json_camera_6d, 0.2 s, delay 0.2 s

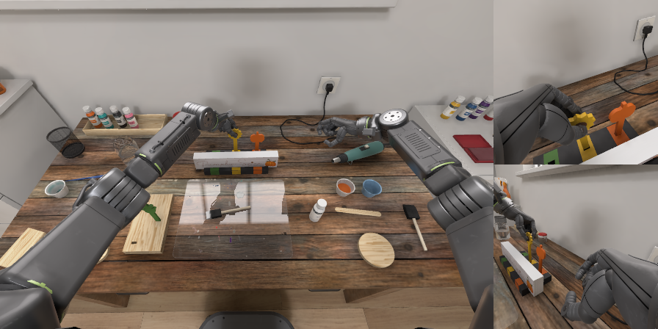R 245 -83 722, -59 57 57, -43 -82 38, 12, tips 15 22 91, 15 57 91, 5 37 62, -8 34 55, -18 33 50. L -43 -111 775, 49 56 67, 6 75 -66, 5, tips 13 -29 104, 20 -46 105, 5 -47 105, -8 -34 54, -18 -32 49. Base. Head 0 52. Camera 1438, 0 -62 -79
{"right": {"position": [0.245, -0.083, 0.722], "rotation": [-0.685, 0.016, -0.728, -0.426, -0.819, 0.383], "gripper": 0.012, "thumb": [0.015, 0.022, 0.091], "index": [0.015, 0.057, 0.091], "middle": [0.005, 0.037, 0.062], "ring": [-0.008, 0.034, 0.055], "little": [-0.018, 0.033, 0.050]}, "left": {"position": [-0.043, -0.111, 0.775], "rotation": [0.872, -0.359, -0.332, 0.057, 0.750, -0.659], "gripper": 0.005, "thumb": [0.013, -0.029, 0.104], "index": [0.020, -0.046, 0.105], "middle": [0.005, -0.047, 0.105], "ring": [-0.008, -0.034, 0.054], "little": [-0.018, -0.032, 0.049]}, "base": [0.000, 0.000, 0.000], "head": [0.001, 0.901]}

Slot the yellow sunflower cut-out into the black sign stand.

{"right": {"position": [0.245, -0.083, 0.721], "rotation": [-0.685, 0.016, -0.728, -0.427, -0.819, 0.383], "gripper": 0.013, "thumb": [0.015, 0.021, 0.091], "index": [0.015, 0.057, 0.092], "middle": [0.005, 0.036, 0.062], "ring": [-0.008, 0.034, 0.055], "little": [-0.018, 0.033, 0.050]}, "left": {"position": [-0.042, -0.104, 0.784], "rotation": [0.872, -0.359, -0.332, 0.058, 0.750, -0.659], "gripper": 0.002, "thumb": [0.012, -0.031, 0.104], "index": [0.020, -0.044, 0.106], "middle": [0.005, -0.046, 0.105], "ring": [-0.008, -0.034, 0.055], "little": [-0.017, -0.033, 0.049]}, "base": [0.000, 0.000, 0.000], "head": [0.001, 0.901]}
